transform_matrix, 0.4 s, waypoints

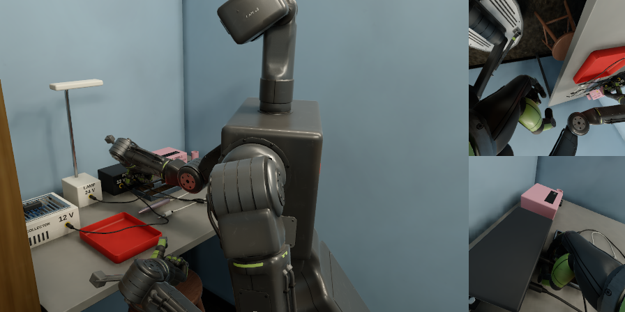R 563 -524 30, 30 -18 -94, -52 -85 -1, 14, tips 17 26 107, 17 68 108, 6 44 73, -10 40 65, -22 40 58. L 261 -32 98, 11 -97 19, 12 21 97, 14, tips 17 -27 106, 17 -67 107, 7 -44 74, -10 -41 66, -22 -39 59. Base. Camera -28 733 624, 16 -93 -33, -98 -18 2
right matrix: 0.799 -0.521 0.300 0.563 -0.490 -0.854 -0.176 -0.524 0.348 -0.007 -0.937 0.030; gripper: 0.014; thumb: 0.017 0.026 0.107; index: 0.017 0.068 0.108; middle: 0.006 0.044 0.073; ring: -0.010 0.040 0.065; little: -0.022 0.040 0.058
left matrix: 0.986 0.120 0.113 0.261 0.086 0.205 -0.975 -0.032 -0.140 0.971 0.192 0.098; gripper: 0.014; thumb: 0.017 -0.027 0.106; index: 0.017 -0.067 0.107; middle: 0.007 -0.044 0.074; ring: -0.010 -0.041 0.066; little: -0.022 -0.039 0.059
base: 0.000 0.000 0.000

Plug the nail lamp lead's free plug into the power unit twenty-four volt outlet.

right matrix: 0.813 -0.495 0.306 0.537 -0.467 -0.869 -0.166 -0.512 0.349 -0.008 -0.937 0.079; gripper: 0.012; thumb: 0.017 0.029 0.105; index: 0.017 0.065 0.106; middle: 0.006 0.044 0.074; little: -0.021 0.040 0.059
left matrix: 0.987 0.118 0.112 0.261 0.086 0.205 -0.975 -0.032 -0.138 0.972 0.192 0.098; thumb: 0.017 -0.026 0.106; index: 0.017 -0.068 0.107; middle: 0.007 -0.044 0.073; ring: -0.010 -0.041 0.065; little: -0.021 -0.039 0.059
